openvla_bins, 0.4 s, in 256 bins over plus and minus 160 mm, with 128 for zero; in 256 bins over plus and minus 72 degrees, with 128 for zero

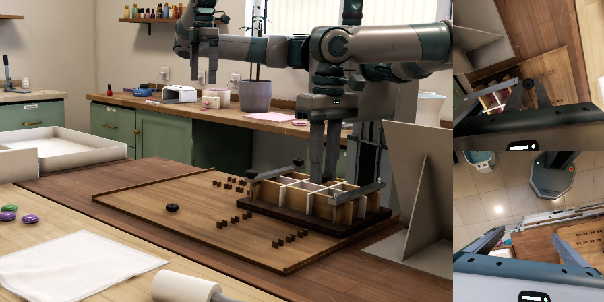R -77 -238 1826, -3 98 21, 46 20 -86, 128. L 195 50 1120, -3 98 20, -82 9 -56, 29. Base. Camera 425, 3 -98 -21

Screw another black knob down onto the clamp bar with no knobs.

128 128 128 128 128 128 255 139 132 148 129 87 118 0 128 128 128
